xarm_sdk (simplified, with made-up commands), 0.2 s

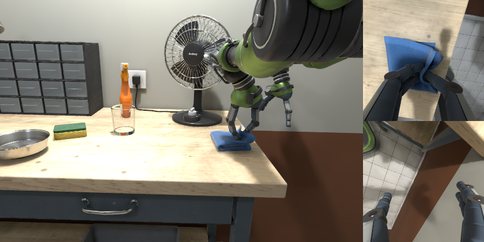R 492 -504 921, 19 -11 -98, 95 -22 21, 126, tips 0 -75 146, 12 74 147, -12 74 147. L 433 -149 938, 3 4 -100, -67 -74 -5, 0, tips 0 6 145, 12 -8 147, -12 -8 147. Camera 83 448 1180, 68 -67 -29, -69 -72 2
right.set_servo_cartesian([491.6, -503.6, 920.9, 167.7, 3.8, 76.4])
right.set_gripper_position(850)
right.move_thumb(0.0, -74.8, 145.6)
right.move_index(11.5, 73.6, 146.7)
right.move_middle(-11.5, 73.6, 146.7)
left.set_servo_cartesian([432.9, -149.5, 937.6, -177.2, 0.0, -42.3])
left.set_gripper_position(0)
left.move_thumb(0.0, 6.0, 145.5)
left.move_index(11.5, -8.3, 146.8)
left.move_middle(-11.5, -7.7, 146.8)

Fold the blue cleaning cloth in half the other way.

right.set_servo_cartesian([491.5, -503.5, 920.9, 167.7, 3.8, 76.4])
left.set_servo_cartesian([432.7, -149.4, 939.9, -177.2, 0.0, -42.3])
left.move_thumb(0.0, -25.9, 123.3)
left.move_index(11.5, 18.9, 132.2)
left.move_middle(-11.5, 18.5, 131.7)
